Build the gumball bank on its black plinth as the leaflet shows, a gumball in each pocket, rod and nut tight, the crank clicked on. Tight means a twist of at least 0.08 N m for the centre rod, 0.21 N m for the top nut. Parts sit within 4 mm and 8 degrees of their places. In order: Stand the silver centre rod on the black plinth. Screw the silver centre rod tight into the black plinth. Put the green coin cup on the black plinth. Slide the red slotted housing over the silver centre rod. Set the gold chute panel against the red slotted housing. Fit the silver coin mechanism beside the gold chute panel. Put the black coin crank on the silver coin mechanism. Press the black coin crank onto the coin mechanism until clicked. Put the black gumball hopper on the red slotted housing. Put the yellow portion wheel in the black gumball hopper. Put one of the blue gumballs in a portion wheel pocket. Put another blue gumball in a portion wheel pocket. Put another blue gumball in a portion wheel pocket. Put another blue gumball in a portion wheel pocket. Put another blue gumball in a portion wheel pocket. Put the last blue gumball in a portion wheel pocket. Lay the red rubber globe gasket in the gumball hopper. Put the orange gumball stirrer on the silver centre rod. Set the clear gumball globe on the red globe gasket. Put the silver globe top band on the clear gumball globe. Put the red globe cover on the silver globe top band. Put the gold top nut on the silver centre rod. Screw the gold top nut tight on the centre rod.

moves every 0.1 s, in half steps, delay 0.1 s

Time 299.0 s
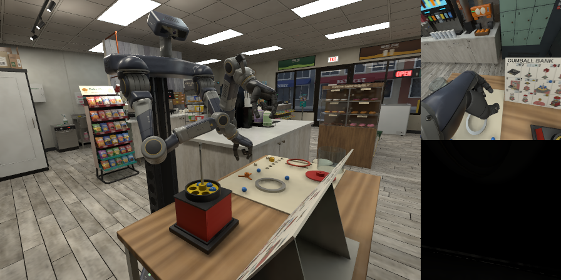C514 R542579479499599515598498519021t515522624i515572626m506543574r490540566l478539560e450548431 L546520419489590459403498523016t515475624i515432625m506457575r490460566l479461559e517537491

R591530548494486500500
R581526541494488500500
R566520534496492499500
R543512522497496500500
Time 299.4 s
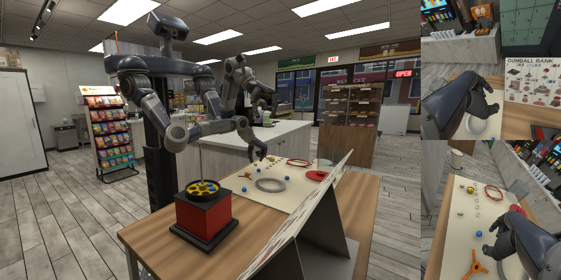C514 R559585489497599510596500529021t515522624i515572626m506543574r490540566l478539560e468539437 L546520419489590459403498523016t515475624i515432625m506457575r490460566l479461559e517537491

R518502507500498500500
hold
hold
hold
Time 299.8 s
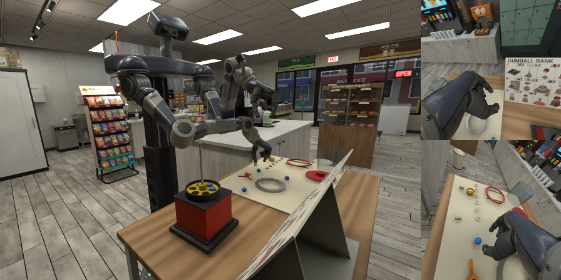C514 R562586490496599510595500530021t515522624i515572626m506543574r490540566l478539560e470538439 L546520419489590459403498523016t515475624i515432625m506457575r490460566l479461559e517537491

hold
hold
R497500497 L497500500
L496500499
